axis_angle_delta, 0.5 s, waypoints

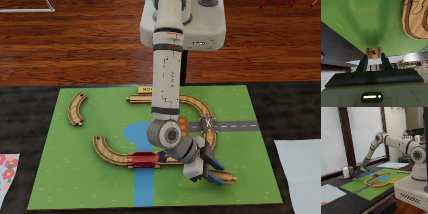R 742 173 58, 5 71 -70, -100 7 0, 37. Camera 1204 45 828, -68 -6 -74, -8 100 0

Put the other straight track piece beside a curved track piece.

position: -7.1 -16.0 2.0; rotation: -0.01 0.00 -1.00 33.4; gripper: 2.8
